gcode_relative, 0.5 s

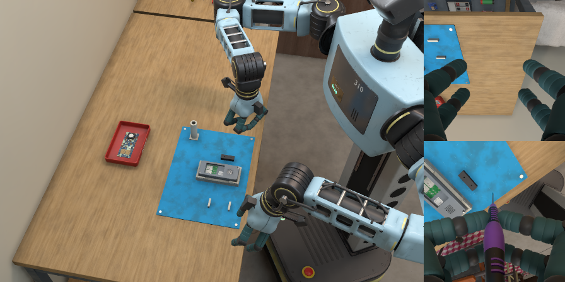R 355 -88 132, -4 1 -100, -92 -40 3, 3, tips 18 -10 107, 19 9 107, -19 5 109, -19 -5 109. L 479 232 178, 31 -17 -94, 49 87 0, 58, tips 19 37 131, 19 -36 131, -19 -37 131, -19 36 131. Base. Camera 707 680 1135, -19 -59 -79, -95 31 0

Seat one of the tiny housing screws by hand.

T1 G91 G1 X-24.3 Y-43.2 Z9.8 A0.3 B-0.1 C58.8 S0.0
T2 G91 G1 X-23.8 Y-70.1 Z-25.4 A0.4 B0.9 C0.0 S24.0
T2 M100 (thumb) 0.1 -18.8 -2.0
T2 M100 (index) 0.0 21.4 -2.8
T2 M100 (middle) 0.0 22.4 -2.8
T2 M100 (ring) 0.0 -22.4 -2.8
